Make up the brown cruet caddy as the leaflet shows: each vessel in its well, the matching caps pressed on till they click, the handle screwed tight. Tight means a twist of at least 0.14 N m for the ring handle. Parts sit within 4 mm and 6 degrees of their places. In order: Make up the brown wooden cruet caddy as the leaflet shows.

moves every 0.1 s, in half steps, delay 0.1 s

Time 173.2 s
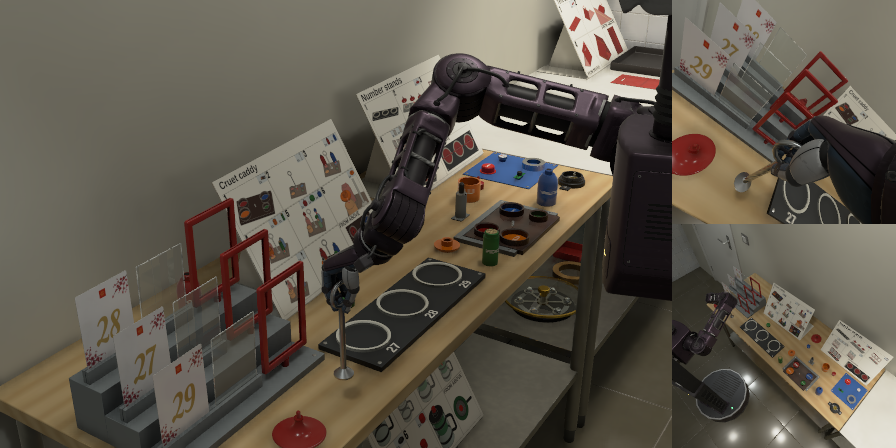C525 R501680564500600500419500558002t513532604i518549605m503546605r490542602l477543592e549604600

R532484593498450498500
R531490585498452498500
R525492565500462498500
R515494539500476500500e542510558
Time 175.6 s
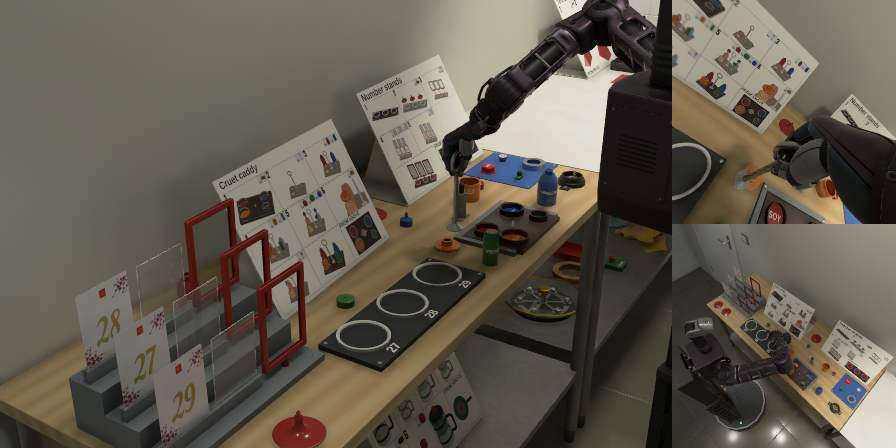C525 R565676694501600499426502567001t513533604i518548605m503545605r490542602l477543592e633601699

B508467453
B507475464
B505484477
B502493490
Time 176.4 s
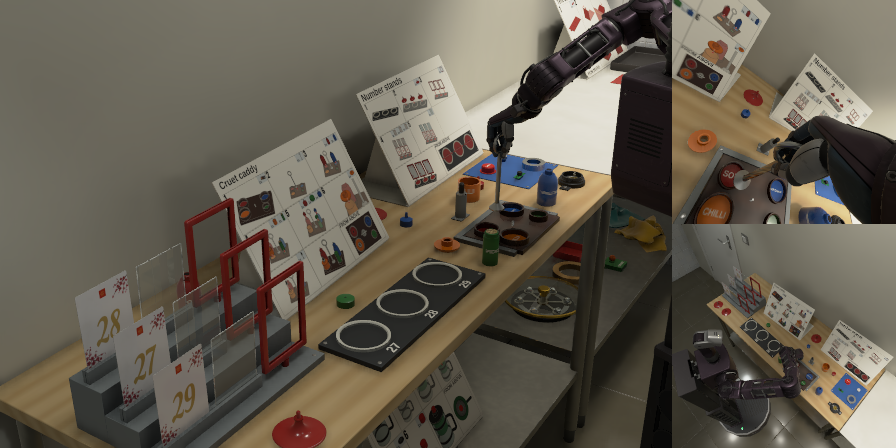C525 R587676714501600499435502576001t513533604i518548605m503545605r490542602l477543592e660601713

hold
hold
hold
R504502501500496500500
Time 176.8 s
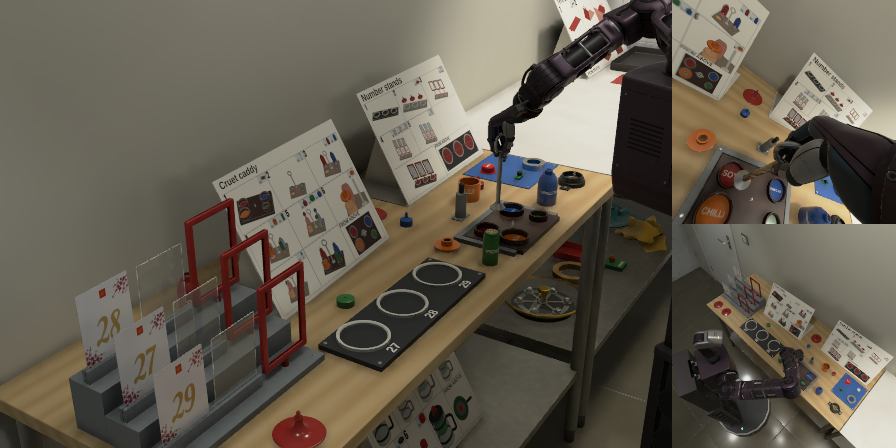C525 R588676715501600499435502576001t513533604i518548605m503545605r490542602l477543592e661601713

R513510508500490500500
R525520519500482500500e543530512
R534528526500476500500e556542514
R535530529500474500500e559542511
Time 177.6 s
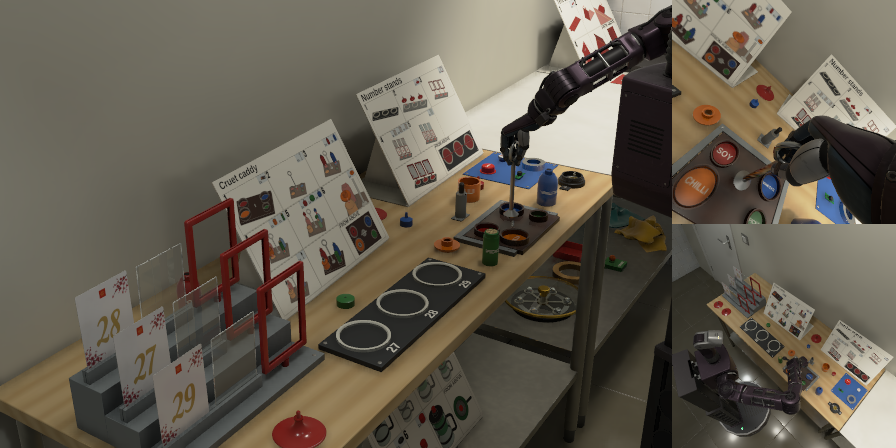C525 R597685723502600499419502558001t513533604i518548605m503545605r490542602l477543592e675610716

R504502501500498500500
hold
hold
hold
hold
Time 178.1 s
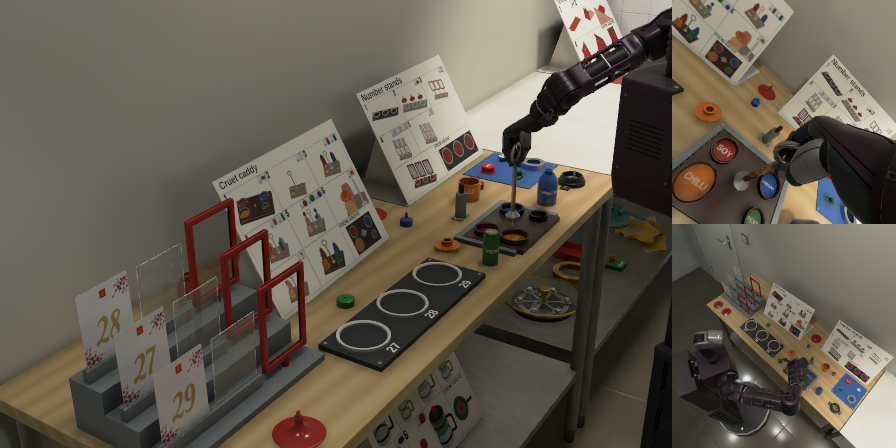C525 R598685724502600499418502557001t513533604i518548605m503546605r490542602l477543592e677611716

hold
R501504496500502500500
R501508494500504500500
R503512494500504500500
R503512496500504500500
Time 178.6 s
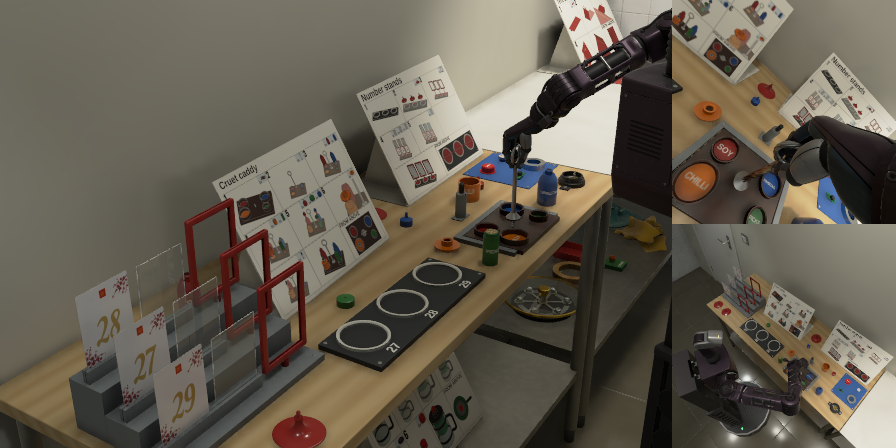C525 R598687723502600499419502558001t513533604i518548605m503546605r490542602l477543592e677612716

R501510496
R499508496
hold
R500500498
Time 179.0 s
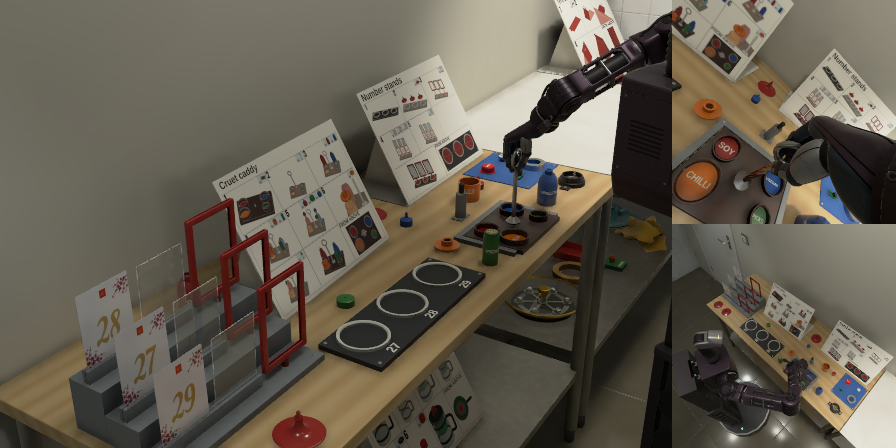C525 R598689723502600498419503559001t513533604i518548605m503546605r490542602l477543592e676614716

hold
hold
hold
R498502498
R499504496
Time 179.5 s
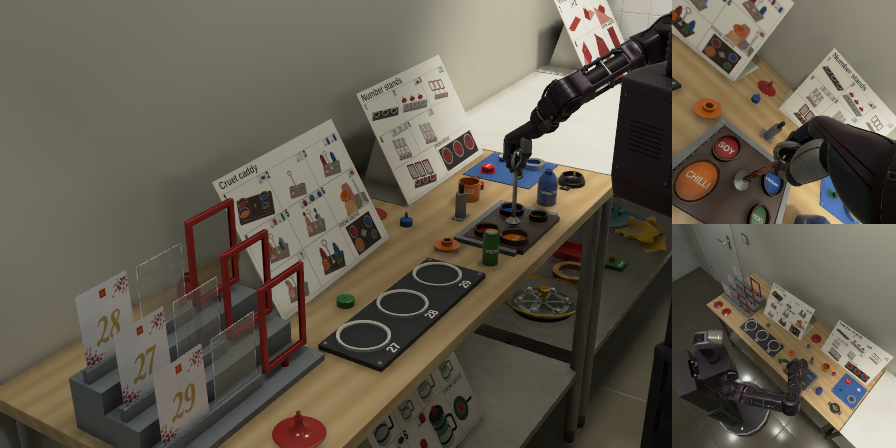C525 R598689723502600499419503559001t513533604i518548605m503546605r490542602l477543592e676614716

R499504496
hold
R500500498
hold
hold
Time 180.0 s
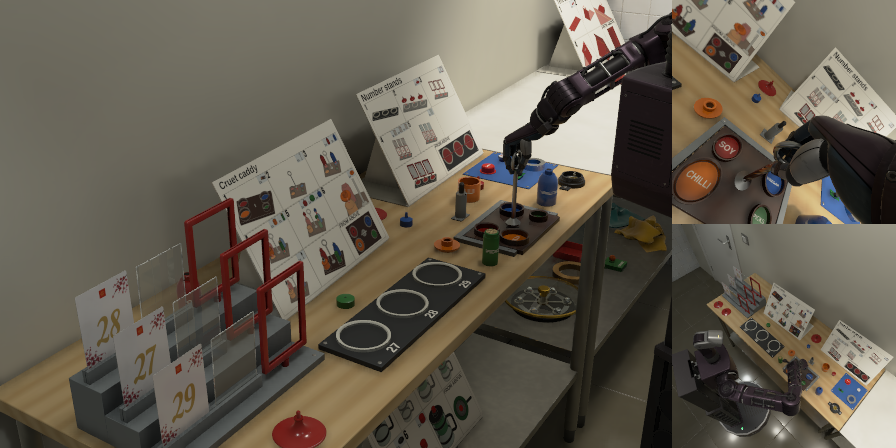C525 R598690723502600499419502559001t513533604i518548605m503546605r490542602l477543592e676614716

hold
Rt502498500i500502500m500502500r500502500l500502500
Rt503498500i499502500l499503501
Rt504498500m500503501r500502501l499503501
Rt501498500i499502500m500504502r500504501l499503501
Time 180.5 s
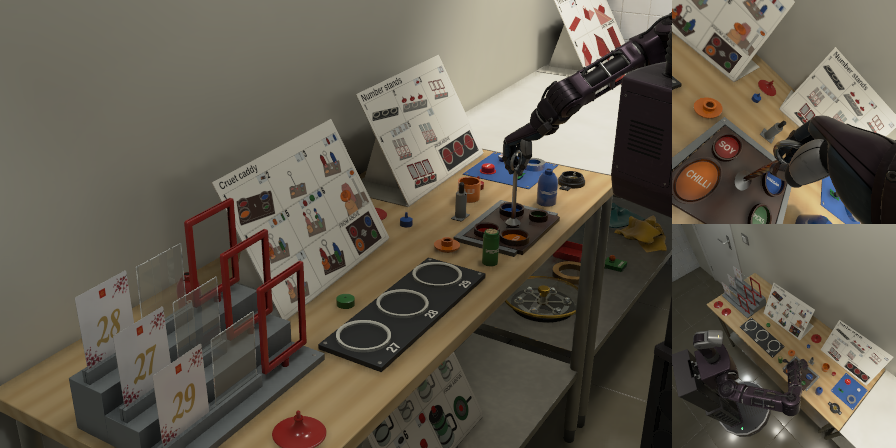C525 R598690723502600498419503559005t515532604i518551605m503547606r490543603l477545593e676614716

Rt499497500i500502500r500504501l499503501
Rt497497500m501504501r500504501l499503501
Rt498496500i501502500m501504501r500504501l499503501
Rt498495500r500504501l499503500
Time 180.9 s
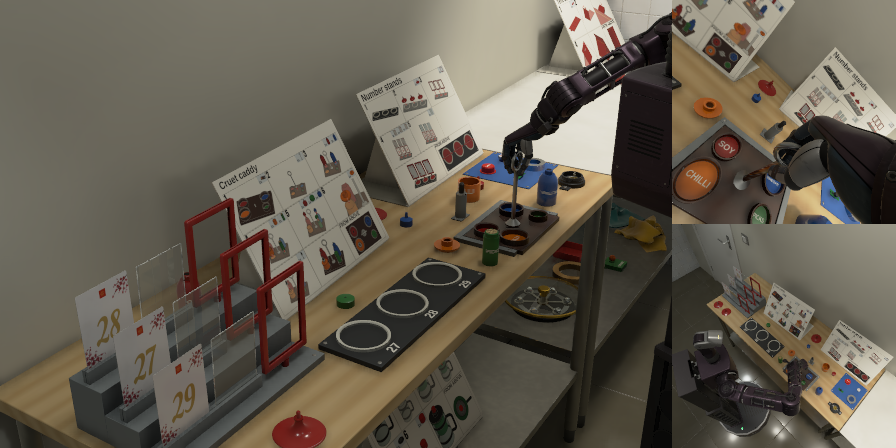C525 R598690723502600498419503559011t514529604i517553605m504552607r489548604l475549594e676614716

R498500498t499495501i500502500m500503501r500504501l499503500
Rt499495500m500503500r501504501l499504500
Rt499497500i500502500r501504501
Rm500502500r501504501l500504500
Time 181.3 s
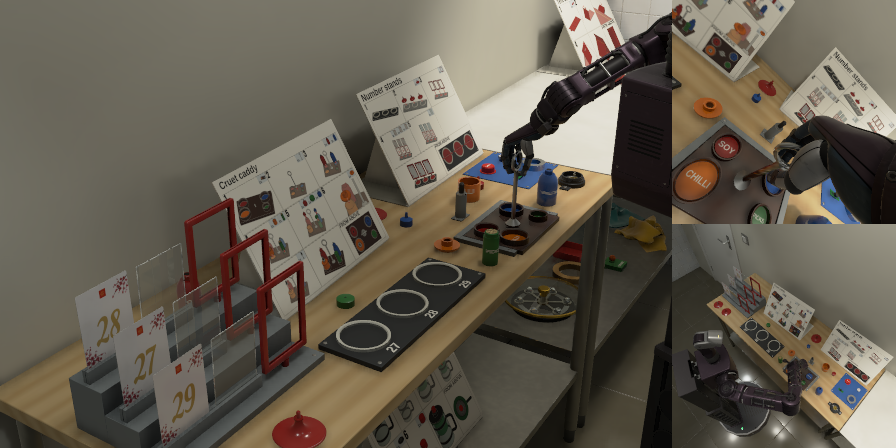C525 R598690723502600499419503559020t513523605i518555605m504556608r490553605l474553594e676614716

R501498496m500514501r500517502l500516499
R501492496r500517501l501517498
R500482498m500514500r500515500l502517497
R498466498m499513499r500513498l504516494
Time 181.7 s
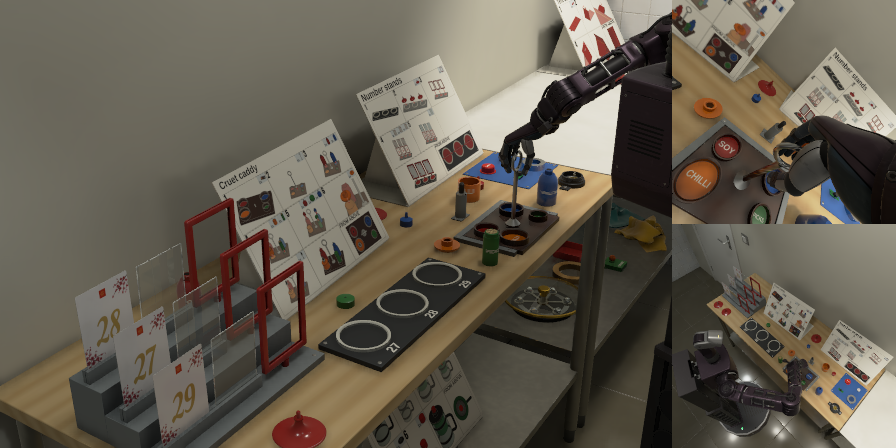C525 R598689723502600498419503559028t513522604i518556605m504568609r490570607l474569593e676614716

R498454498500496500500m499513498r499513497l502515494
R498454502498482498500m500513497r499513497l501510495
R497464506497464493500m500511497r499511497l499507496e511474496
R495472503497444491500e505480497
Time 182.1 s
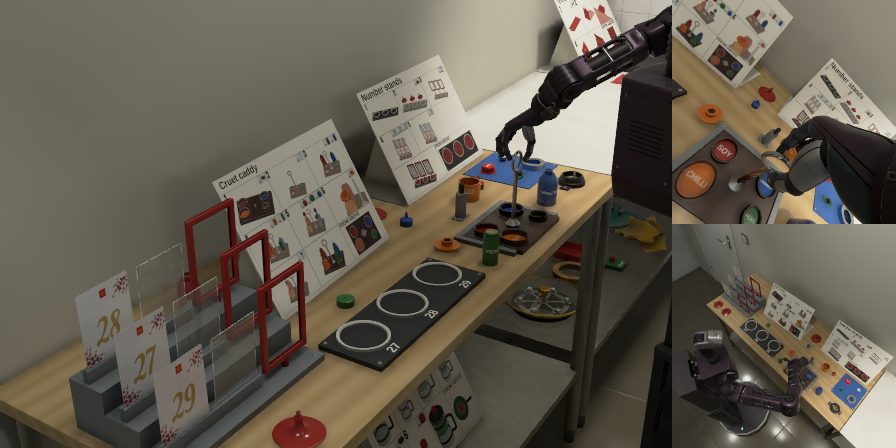C525 R598681724503600498415504552036t512522604i518556605m503584607r490586604l477585587e678609715

R496476501498430489500e500488498
R494478499498422489500e497520504
R492480497498410487500e492554509
R495486495501400484500e470552509
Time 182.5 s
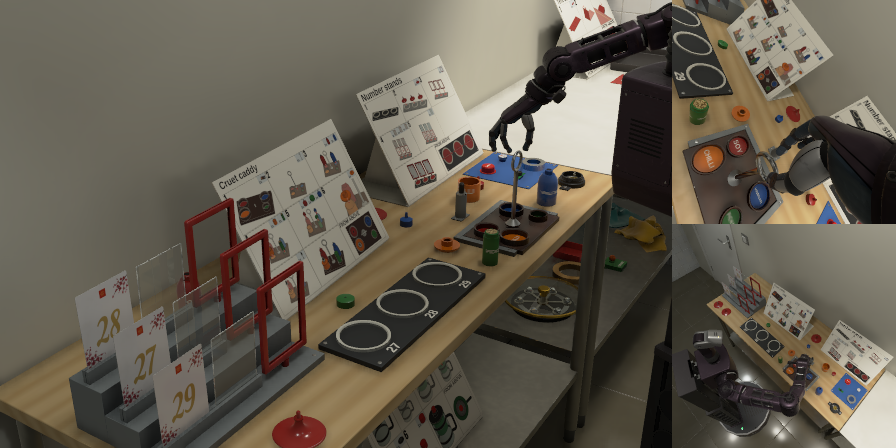C525 R598676724511599500401511506038t512522604i518556605m503589605r489590602l477585587e678608715

R497492493505390485500e450534505
R496496489507384485500e435512500
R496498487511380486500e425498497
R498498489514382488500e426474491
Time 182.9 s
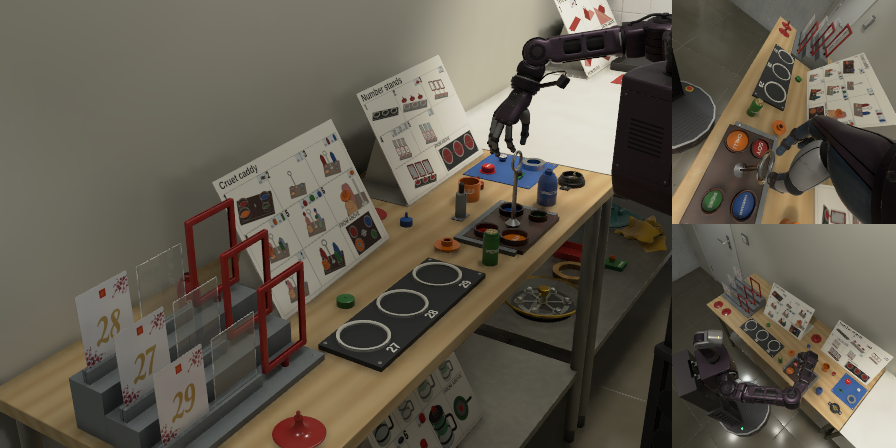C525 R597675724517597515427522435039t512522604i518556605m503589605r489590602l477585587e669616716

R502500490518382493500e436448484
R505502493517384495500e444446482
R505512495515406497500e464466485
R503524494511434498500e477496494
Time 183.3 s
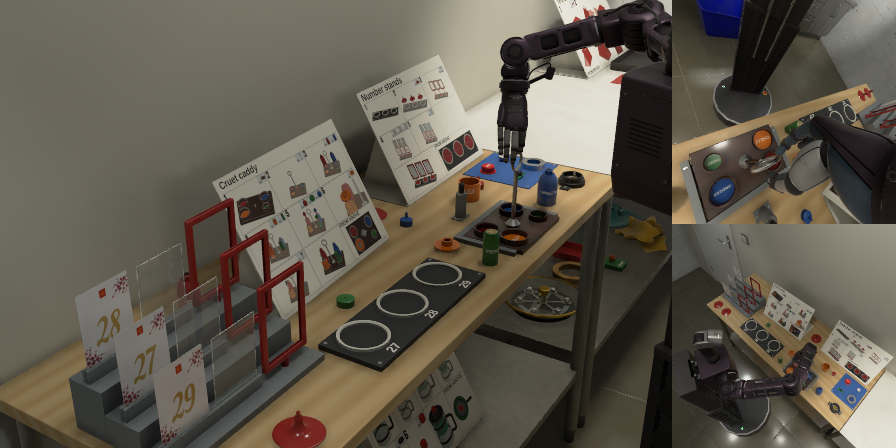C525 R597675723501594534497534406039t512522604i518556605m503589605r489590602l477586587e656608714

R503534496506464499500e490514500
R500540498e496520501
R498532498502516500500e498514502
R496518497500544500500
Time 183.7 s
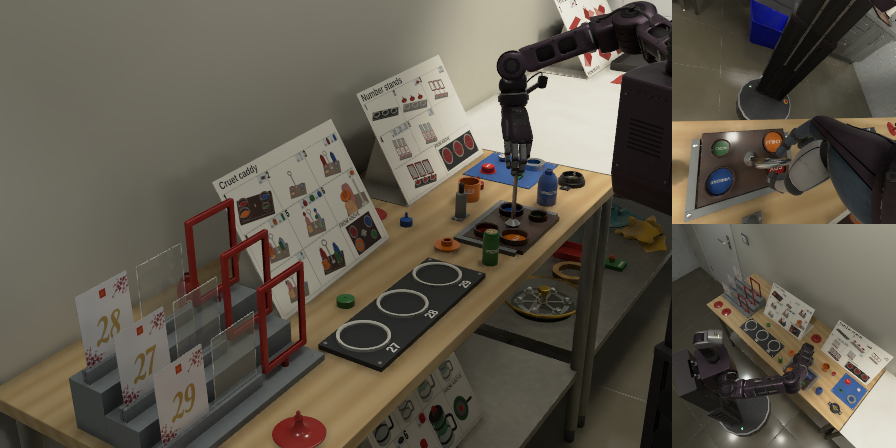C525 R597683723493593537517537409039t512522604i518556605m503589605r489590602l477586587e653609713

R494506497500578500500
R494500501500606500500
R493498503502620500500
R495498503502626500500
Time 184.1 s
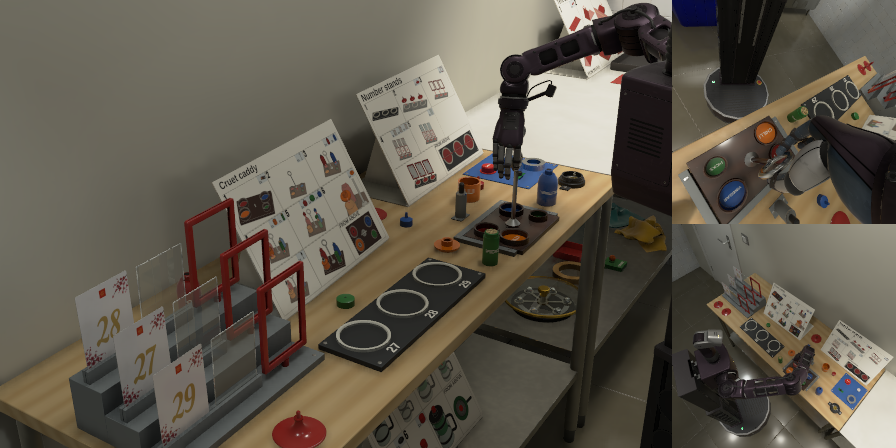C525 R597684724515593534463537415039t512522604i518557606m503589605r489590602l477587587e654610714

R497498504500624500500t501500500e526486503
R499498504500624502500i499500499e532492504
R499498504500624502500t502500500e528500505
R501498504500626500500e524502504
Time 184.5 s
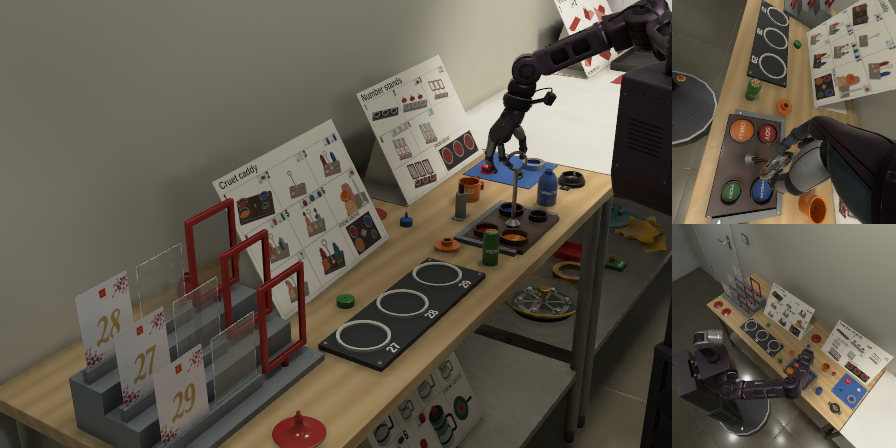C525 R597684724536593510411538474039t511522604i517557605m503589605r489590602l476587586e659608714

R504498503500626500500t503500500i499499500e520502504
R504498501502624500500i500499501
R504498499502624500500e506494499
R504498499502624500500i501499501
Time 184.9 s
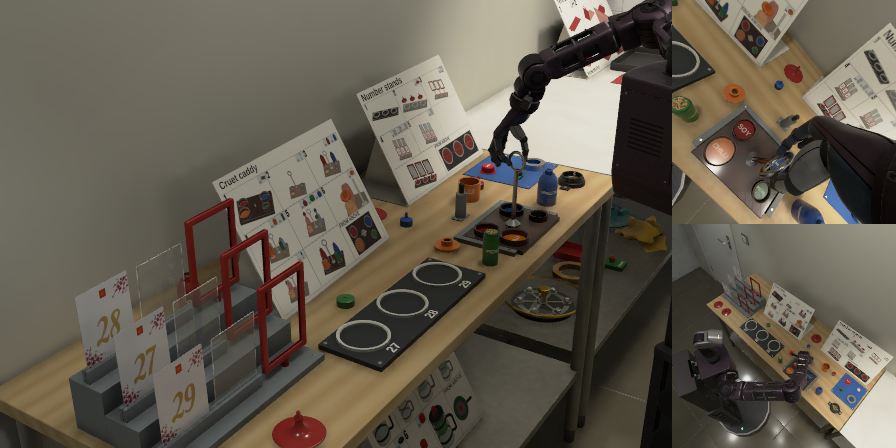C525 R598684725531593478424538553039t512522604i517556605m503589605r489590602l476587586e663607715

R506500499500626500500
R507498497500626498500i501500500
R505498495500606498500i500501499
R503498494500578498500
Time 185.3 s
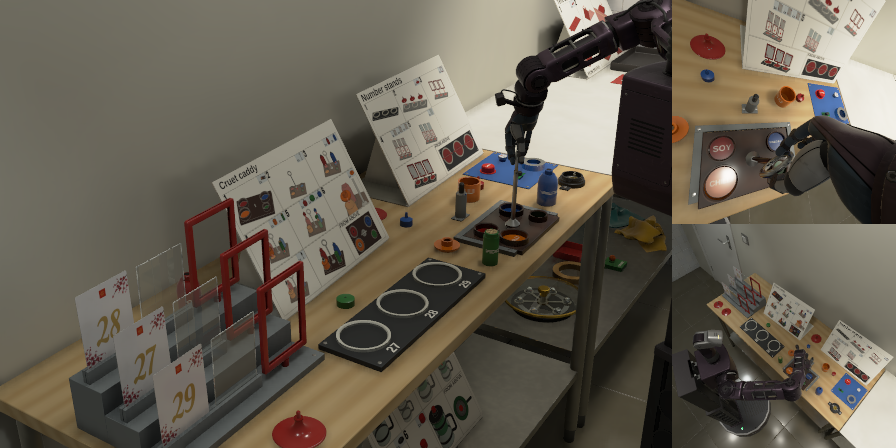C525 R599684724503593462492538592038t512522604i518556606m503589605r489590602l476587586e662606714

R501500496500546498500t502500500
Rt501500500
hold
hold
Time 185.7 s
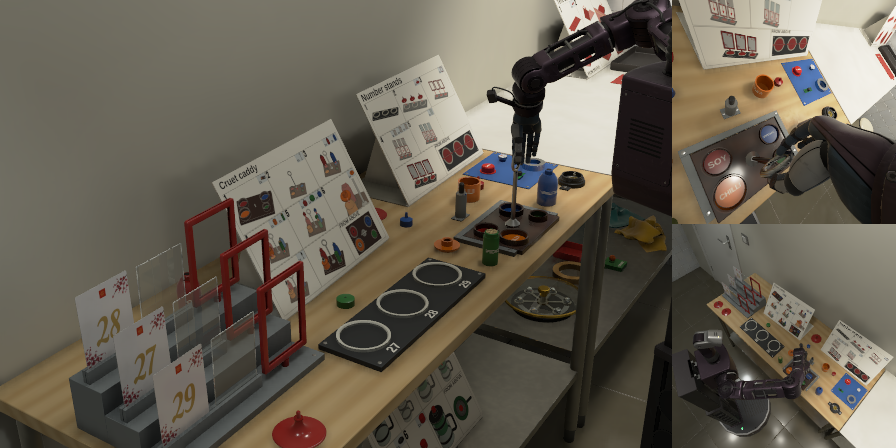C525 R599684724493593463517538591038t512522604i518557605m503589605r489590602l476587586e659606714

R498494498500482500500
R496490497500462500500e508492499
R494480499500430500500e516492501
R492472499500404500500e522494502
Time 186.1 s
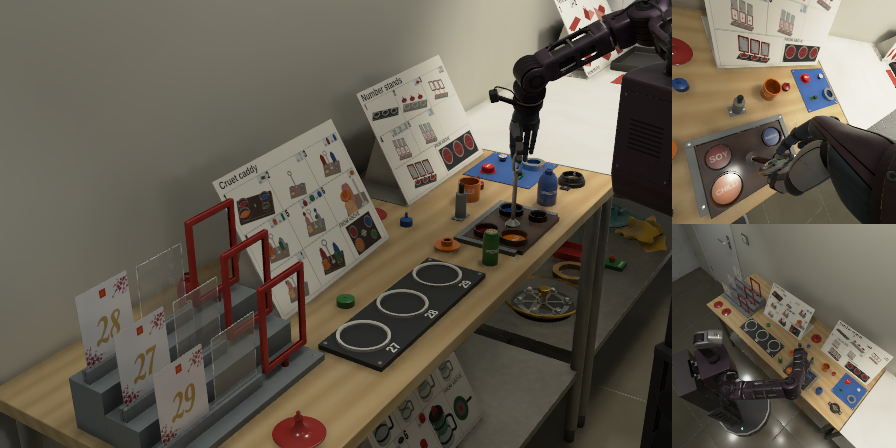C525 R598683724500593462501538593039t512522604i518557605m503589605r489590602l476587586e660605714

R492468499502390500500e526496503
R494470497502388500500e524500502
R495474495500386500500e518508503
R493478493500386500500e511516504
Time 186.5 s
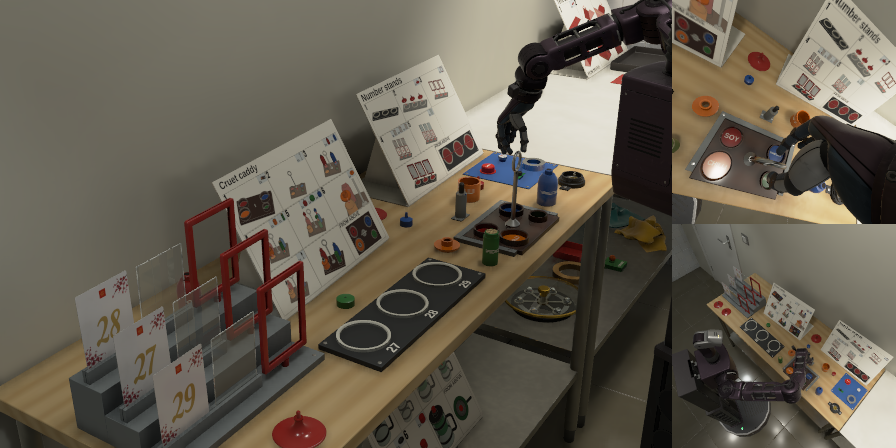C525 R598677725526593473436537567039t513522604i518557605m503589605r489590602l476587586e665604714

R493488493500388500500e505522505
R496496491500386500500e497528506
R497498491500386500500e491528504
R500500490500386500500e489526502
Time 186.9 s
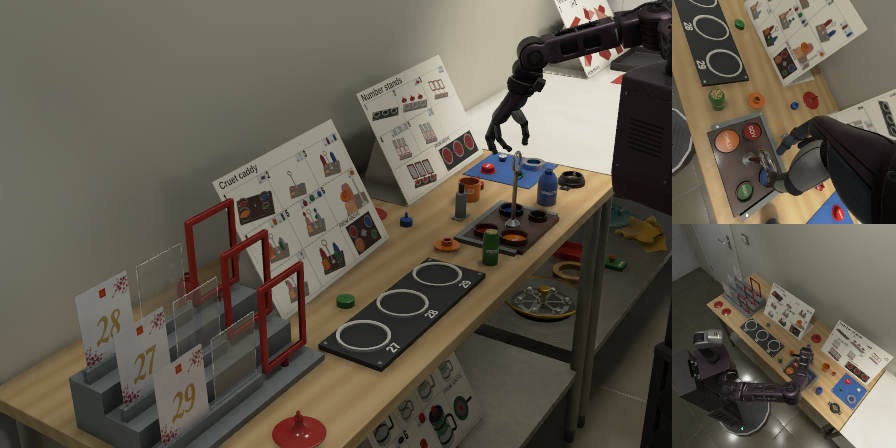C525 R597675724538593499407538501039t513522604i518557605m503589605r489590602l476587586e666608715

R500500490500384500500e484526501
R502500490500386500500e478520500
R502498490500386500500e470500497
R504498491502386500500e465472492
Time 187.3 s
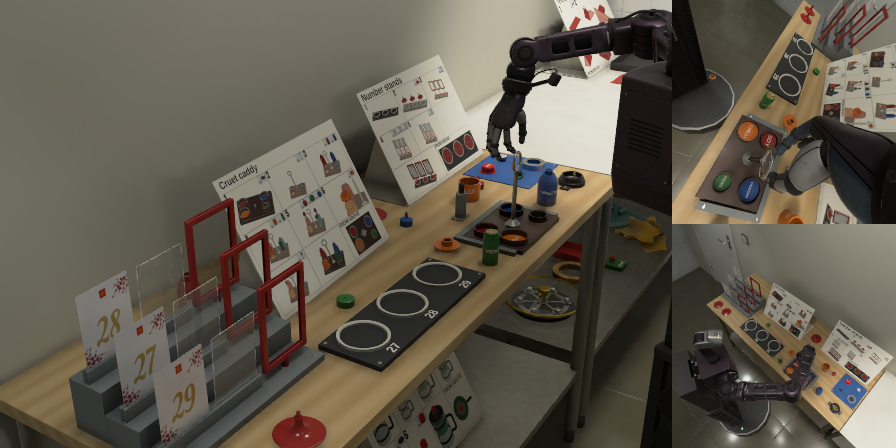C525 R597675724526593526435537433039t513522604i518557605m503589605r489590602l476587586e662613716

R503500492502386500500e462458487
R505504495500390500500e460464487
R503514496500414500500
R503524496500442500500e484506497
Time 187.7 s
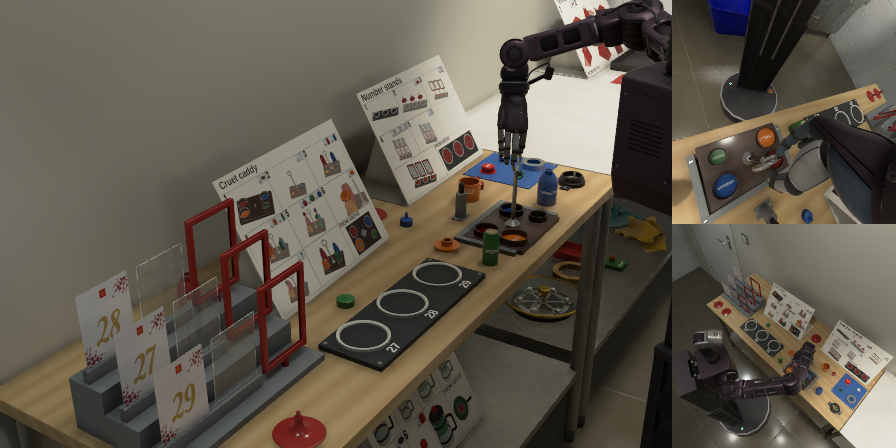C525 R597676723500593537500537407039t513522604i518557605m503589605r489590602l476587586e655607714

R503536496500470500500e490516500
R500538498500494500500
R496528497502522500500
R496516497502550500500
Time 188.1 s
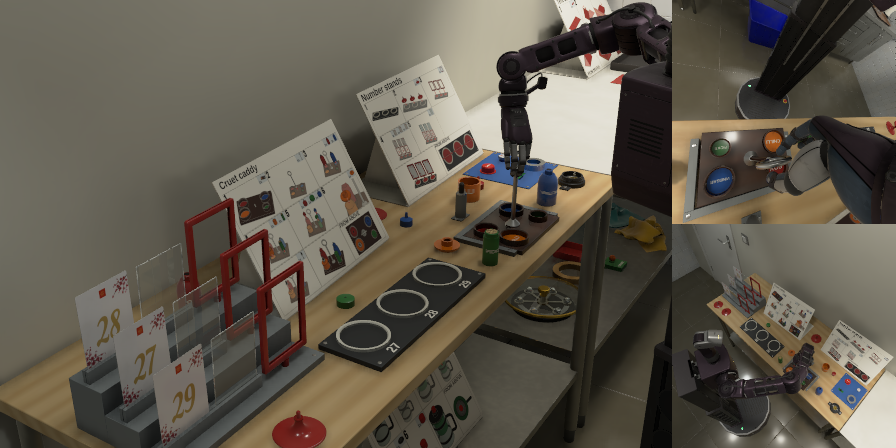C525 R597683723493593536516537408039t513522604i518557605m503589605r489590602l476587586e653610713

R496504499500582500500
R496500501500608500500
R493498503500622500500e520482502
R493500503500626500500i500499501e522484502
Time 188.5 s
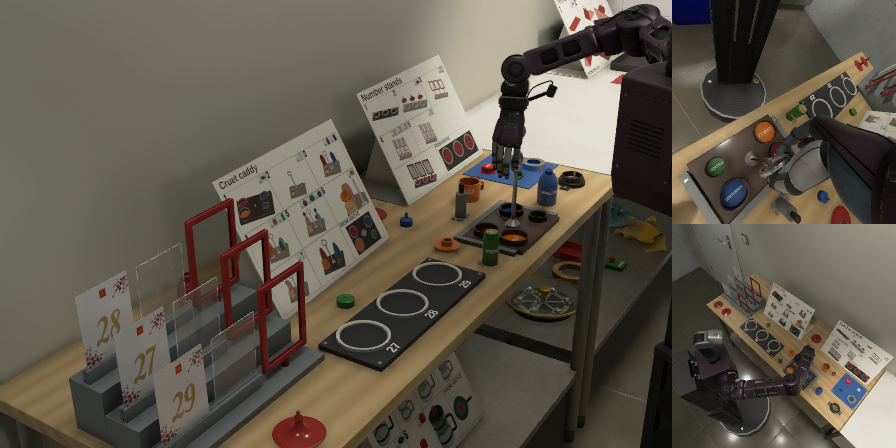C525 R597684724516593534459538417039t513522604i518557605m503589605r489590602l476587586e655611714

R495500503500624500500t500501500e528490503
R499498504500626500500t499501500i499499501e530498505
R501498504500626500500i499500500e530494503
R501498504500626500500e524494502
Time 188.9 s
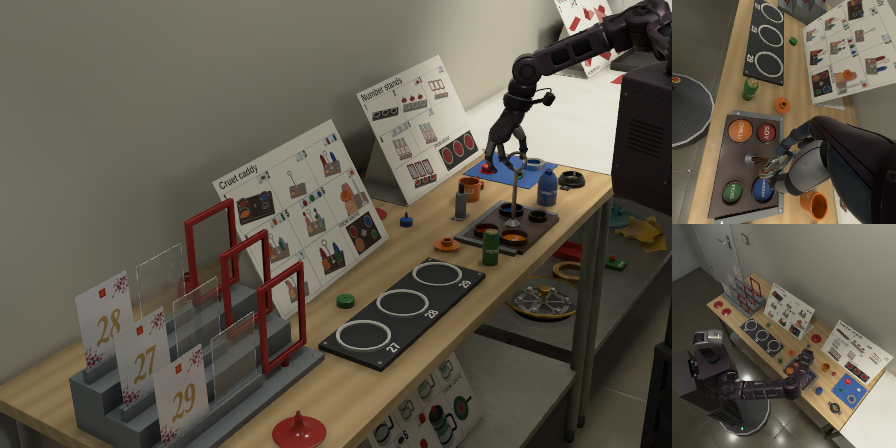C525 R597684724537593509410538478038t511522604i518556606m503589605r489590602l476587586e660608715

R503500505502626500500i499501498e516494501
R504500503502624500500i500503498e510494500
R506498501500626500500t502500500e506494499
R506498501500628500500e500502500
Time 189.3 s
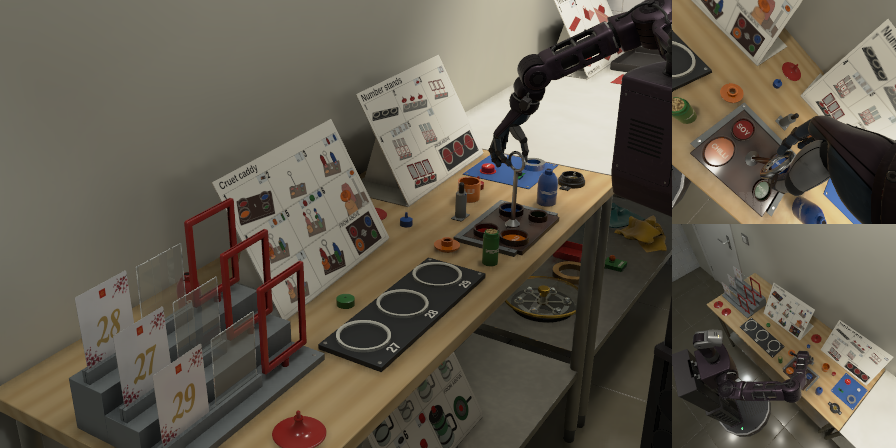C525 R598684724530593478426538556039t511522604i517558604m503589605r489590602l476587586e663607715

R506498499500628500500i501496501
R505498497502622500500t502500500i501492501
R503498496502600500500i500492501
R501498496500572500500i500497501e480494496
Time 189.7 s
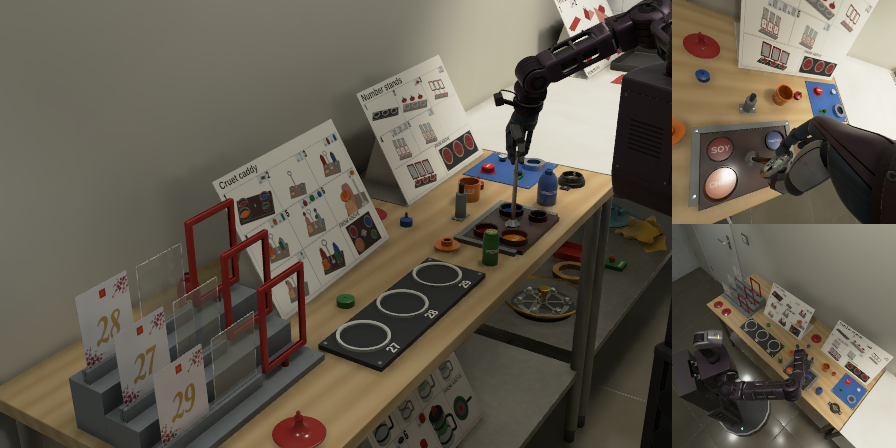C525 R599684724502593463494537593037t511522604i518553605m503589605r489590602l476587586e662607715

R499498496500540500500t503500500i499503500
R499498496i500505500
hold
hold
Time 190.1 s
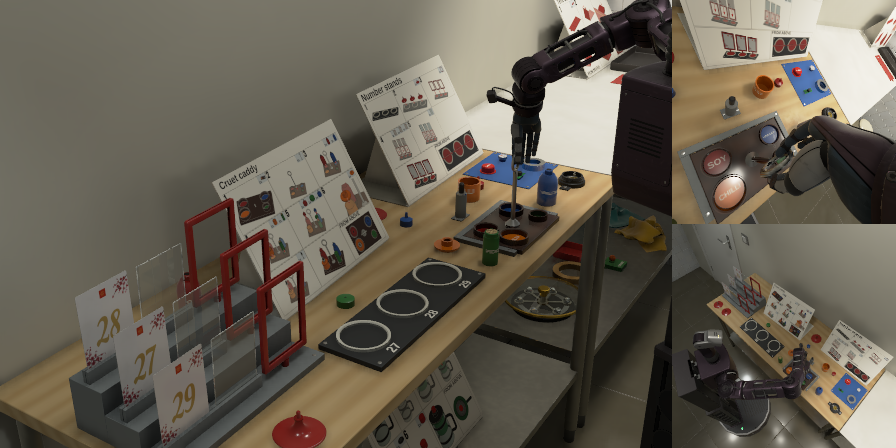C525 R599684724493593463517537591038t512522604i518555605m503589605r489590602l476587586e659606714

R496496497500484500500i500503500
R494490499500462500500t501500500i499504500
R494482499500430500500i499502500
R492472499500404500500i500499500e522494502
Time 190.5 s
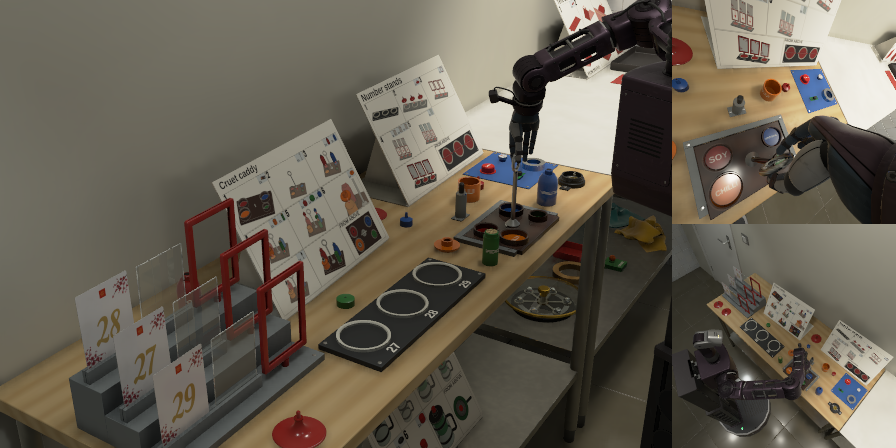C525 R598683724500593463500537593040t513522604i517558605m503589605r489590602l476587586e660606714

R492468497500390500500t499500500e526490501
R493468495500386500500
R493474495500386500500
R495480495500386500500
